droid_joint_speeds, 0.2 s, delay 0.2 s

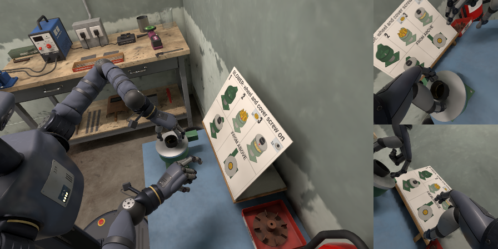R joints 106 48 -109 128 6 -45 83, 556 -51 177, 67 24 -71, 51 55 66, 85, tips 15 -3 125, 24 97 126, 6 97 126, -10 40 66, -22 40 59. L joints 114 55 -103 122 76 -66 56, 499 163 137, -1 -1 -100, -96 29 0, 64, tips 15 -7 125, 24 -86 125, 7 -86 125, -10 -41 66, -21 -39 60. Torso joints 573. Base. Camera 555 -423 779, 2 71 -70, 98 -15 -12

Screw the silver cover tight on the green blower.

[0.00, 0.00, 0.00, 0.00, 0.00, -0.01, 0.00, 0.11, 0.000, 0.000, 0.000, 0.000, 0.000, 0.000, 0.000, 0.000, 0.000, 0.000, 0.000, 0.000, 0.000, 0.000, 0.000, -0.02, -0.77, -0.01, -0.39, 0.34, -1.27, 2.14, 0.33, 0.000, 0.000, 0.000, 0.000, 0.000, 0.000, 0.000, 0.000, 0.000, 0.000, 0.000, 0.000, 0.000, 0.000, 0.000, 0.000, 0.000, 0.000, 0.00]
